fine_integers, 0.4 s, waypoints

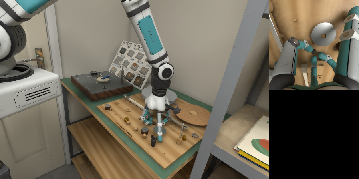R 427 -358 14, 0 0 -100, -28 96 0, 24, tips 0 -20 132, 111 -36 131, 11 16 133, -11 16 133, -113 -37 129. Base. Camera -137 -542 436, 81 43 -41, 50 -86 8
42728,-35773,1393,-4414,31094,25,2358,0,-1998,13240,11126,-3605,13072,1145,1600,13252,-1132,1614,13252,-11274,-3688,12921,0,0,0

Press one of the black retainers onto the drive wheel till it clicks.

42763,-35763,1005,-4410,31081,-1,2131,0,-1798,13240,11290,-3719,12915,1045,1500,13252,-1032,1414,13252,-11249,-3641,13010,6,0,1
